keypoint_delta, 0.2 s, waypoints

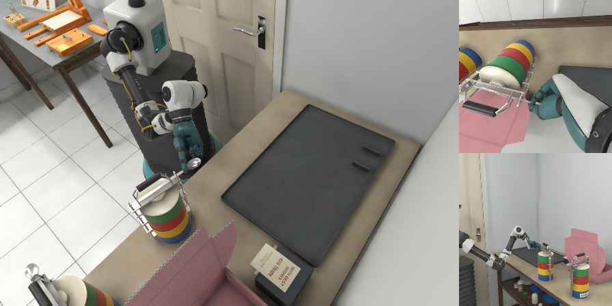R -181 637 469, 16 11 -98, 1 99 12, 0, tips 16 39 124, 17 51 125, 6 45 63, -10 43 56, -22 42 51. Base. Camera 1649, -7 77 63, 100 9 0

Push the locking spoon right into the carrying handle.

R493501496501498501500498500t502512496i502489495m500499501r500499500l501500500 B500500500
